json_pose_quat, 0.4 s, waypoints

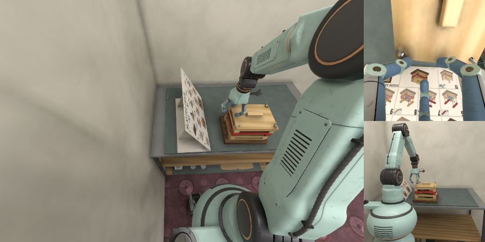R 442 -79 194, 0 0 -100, -89 46 0, 50, tips 0 -33 147, 28 16 146, -29 17 146. Base. Camera 37 206 737, 54 -3 -84, -5 -100 0
{"arm": {"position": [0.442, -0.079, 0.194], "rotation": [0.001, -0.522, 0.853, -0.002], "gripper": 0.050, "thumb": [0.000, -0.033, 0.147], "index": [0.028, 0.016, 0.146], "middle": [-0.029, 0.017, 0.146]}, "base": [0.000, 0.000, 0.000]}

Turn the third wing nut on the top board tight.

{"arm": {"position": [0.469, -0.095, 0.194], "rotation": [0.001, -0.524, 0.852, -0.001], "gripper": 0.048, "thumb": [0.000, -0.031, 0.146], "index": [0.029, 0.016, 0.146], "middle": [-0.028, 0.016, 0.146]}, "base": [0.000, 0.000, 0.001]}
